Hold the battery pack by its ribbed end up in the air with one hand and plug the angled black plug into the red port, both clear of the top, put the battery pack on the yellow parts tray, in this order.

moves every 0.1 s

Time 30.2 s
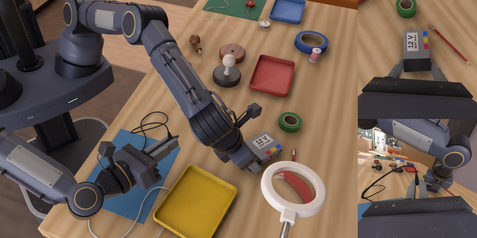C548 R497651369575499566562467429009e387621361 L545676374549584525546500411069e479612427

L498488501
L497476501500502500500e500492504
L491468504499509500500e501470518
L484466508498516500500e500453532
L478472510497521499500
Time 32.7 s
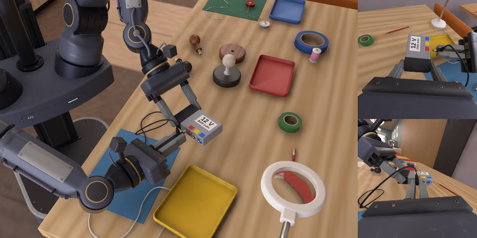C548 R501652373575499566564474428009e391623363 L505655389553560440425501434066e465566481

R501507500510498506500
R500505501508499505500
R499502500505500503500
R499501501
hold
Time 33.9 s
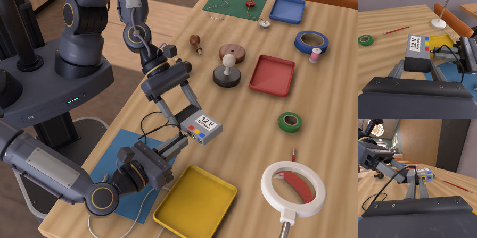C548 R503655373574496567567488426009e393628364 L505655389553560440425501434066e465566481

R503498504
R503498504500499500500
R504499505500498500500
R504499506500498499500
R505499507500498499500
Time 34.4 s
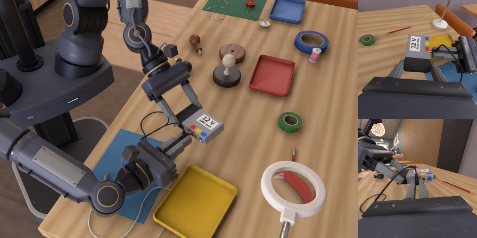C548 R505655375572496569568488428009e396630366 L506655390554560441426501433066e465566481

R505498508 L495498498499502500500
R506498509500498500500
R506498509
R505499508
hold
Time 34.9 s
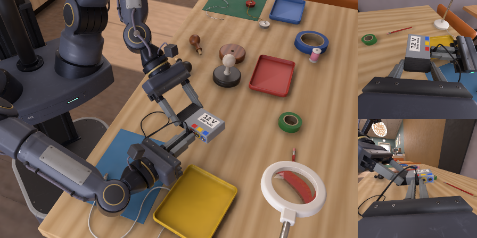C548 R507654376571495570570488429009e399632368 L507655391555560442427501432066e465566481

R500499504501501500500
R497499501500502500500
R494499499500502500500
R496499499500502501500
hold
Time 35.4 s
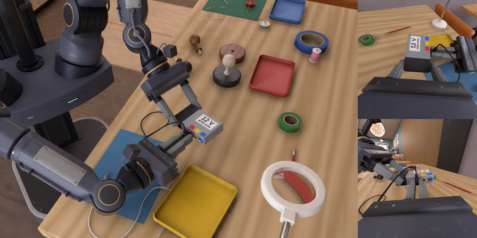C548 R505655375573495568567488427009e396629366 L506655390554560441425501433066e465566481

R499499501
hold
R499499501500500499513
hold
hold
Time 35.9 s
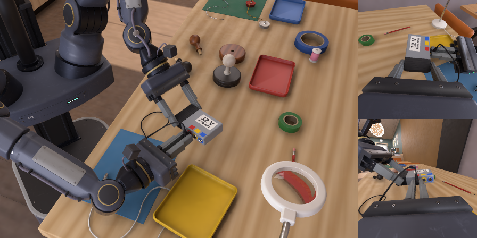C548 R505655375573495568567488427009e395629366 L506655390553560440425501434066e465566481

hold
L499498500
hold
R497499499
R492499494
R484498488
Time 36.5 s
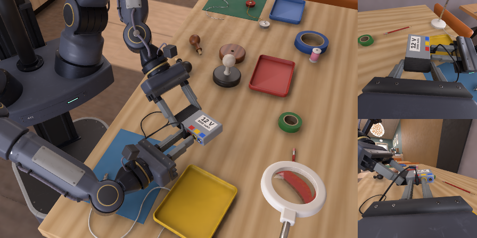C548 R504655374573495568567488427022e395629365 L505655389553560440425500434066e465566481

R474496481
R466493476 L499498499
R462488477e475482488 L499499490500498501500
R461484481e473478490 L499501479500495502500
R462482483 L499503466501493503500
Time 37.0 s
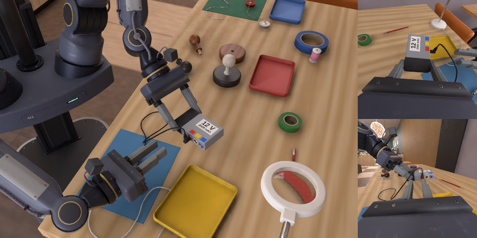C548 R487650363573495568567488427022e382620358 L506655385554561442427499432066e466567477

R461481482 L500505457501491504500e510515456
R461481483 L499505453501490504500e509518453
R463483484 L499505453501490504500e506521453
R470486487 L498506454501490504500
R478489492 L500510459500491503500
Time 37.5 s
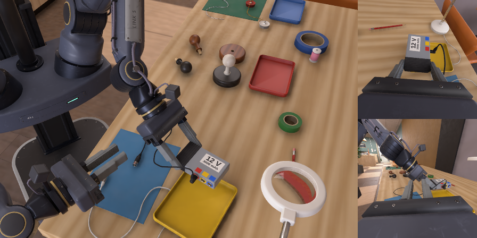C548 R468641354573495568567488427022e367611355 L506660360558568455442496419066e470577452

R488494497 L500517471500494502500
L500524485499497501500
R500499501 L500525495
L500521499
L499514501500500499500
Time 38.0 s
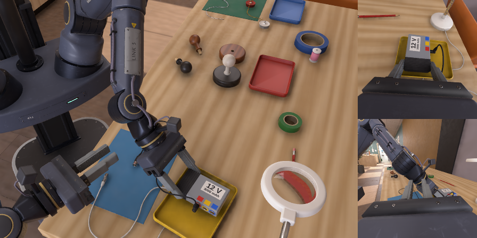C548 R465640352573495568567488427022e365609355 L506672351559569458447495416066e470586440

L499507501
hold
hold
hold
L500500501500500500511
hold
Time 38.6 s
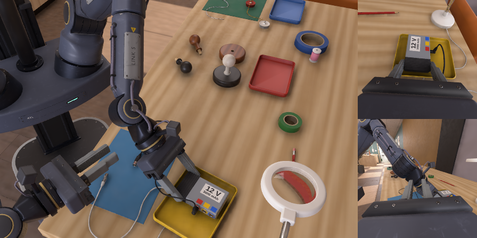C548 R465640352573495568567488427022e365609355 L506674351559569458447495416066e470587439

hold
hold
L500500501
hold
L499495502
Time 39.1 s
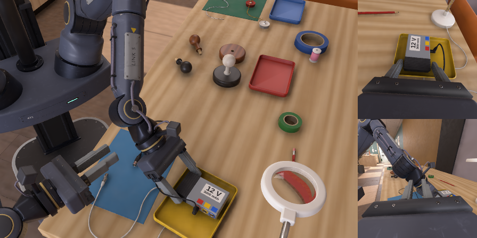C548 R465640352573495568567488427022e365610355 L506674351559569459447495416077e470587439

L497489503
L494479504
L491470506500500500503
L488462509500500500509
L485459511
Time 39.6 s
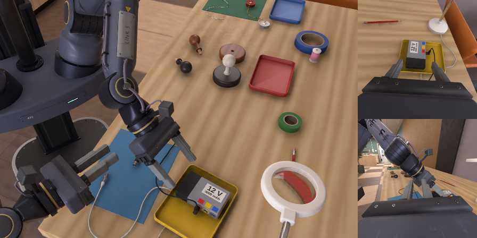C548 R465640352573495568567488427022e365609355 L502659354559569458447495416079e468580445

L485462511500500500513
L487470509
L492482506
L497493503
hold
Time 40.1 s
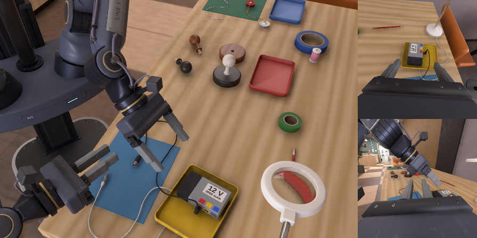C548 R465640352573495568567488427022e365610355 L497649357559569458447495416090e465574452

hold
hold
hold
hold
hold
hold
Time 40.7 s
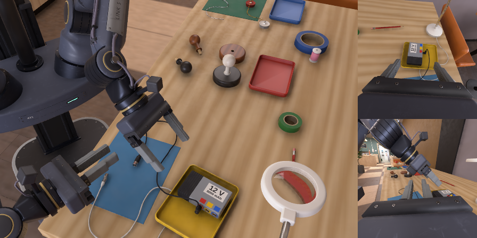C548 R465640352573495568567488427022e365610355 L497649357559569458447495416090e465574452

hold
hold
hold
hold
hold
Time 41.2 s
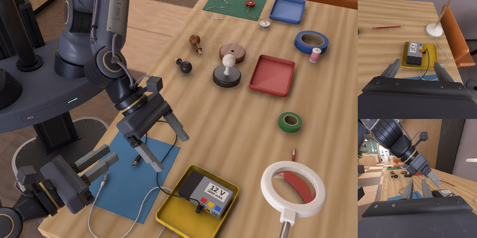C548 R465640352573495568567488427022e365610355 L497649357559569458447495416090e465574452

hold
hold
hold
hold
hold
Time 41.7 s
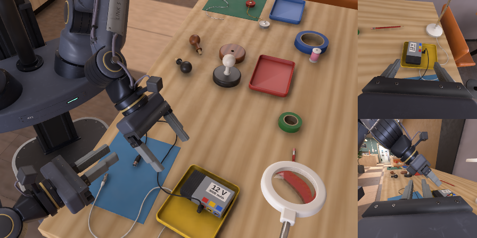C548 R465640352573495568567488427022e365610355 L497649357559569458447495416090e465574452

hold
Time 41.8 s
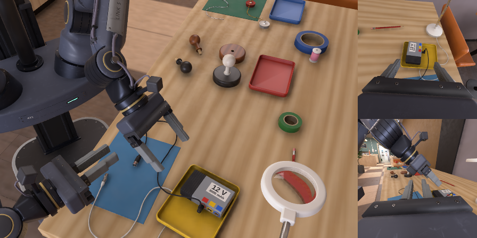C548 R465640352573495568567488427022e365610355 L497649357559569458447495416090e465574452

hold
hold
hold
hold
hold
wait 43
done
